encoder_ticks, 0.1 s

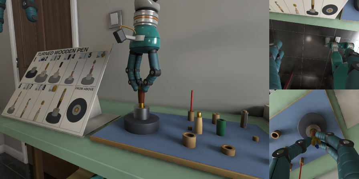R joints 144 20 -100 68 121 -73 11, 508 145 911, 6 7 -100, 50 86 9, 8, tips 0 -12 144, 12 11 146, -12 14 146. L joints 135 113 -71 116 -60 114 -50, 350 390 1058, 0 0 -100, 0 -100 0, 126, tips 0 75 145, 12 -74 147, -12 -74 147. Torso joints 358. Head 22 7. Camera 176 34 942, 92 37 -12, 37 -93 0
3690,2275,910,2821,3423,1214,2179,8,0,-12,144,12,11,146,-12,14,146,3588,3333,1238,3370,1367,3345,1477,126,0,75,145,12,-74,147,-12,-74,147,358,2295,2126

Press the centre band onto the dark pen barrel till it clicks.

3681,2270,905,2819,3421,1217,2177,0,0,10,132,12,-7,137,-12,-5,138,3588,3332,1238,3367,1366,3346,1475,126,0,75,145,12,-74,147,-12,-74,147,358,2294,2126
